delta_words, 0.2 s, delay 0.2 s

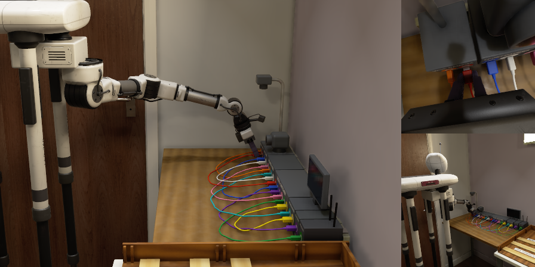R 239 678 2015, 44 90 1, 3 0 -100, 20. Base. Camera 728, 0 28 96, 100 -1 0

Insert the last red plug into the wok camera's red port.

R right 12 down 1 tipright 1 close 20
